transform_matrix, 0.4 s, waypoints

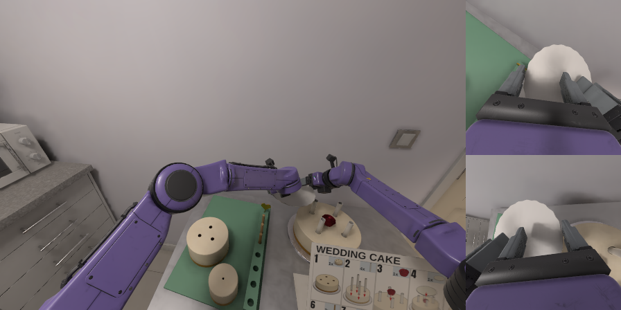R 772 -104 240, 50 46 -74, 40 -87 -28, 72. L 716 11 241, 67 8 -73, 41 -87 29, 71. Base. Camera 137 27 719, 82 27 -50, 31 -95 0
right matrix: 0.771 0.400 0.496 0.772 0.157 -0.873 0.461 -0.104 0.617 -0.278 -0.736 0.240; gripper: 0.072
left matrix: 0.614 0.409 0.675 0.716 0.494 -0.866 0.075 0.011 0.616 0.287 -0.734 0.241; gripper: 0.071
base: 0.000 0.000 0.000

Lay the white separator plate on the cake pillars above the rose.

right matrix: 0.772 0.405 0.490 0.770 0.157 -0.868 0.470 -0.100 0.616 -0.286 -0.734 0.241; gripper: 0.070
left matrix: 0.614 0.402 0.679 0.717 0.495 -0.866 0.065 0.009 0.615 0.296 -0.731 0.242; gripper: 0.070
base: 0.000 0.000 -0.008
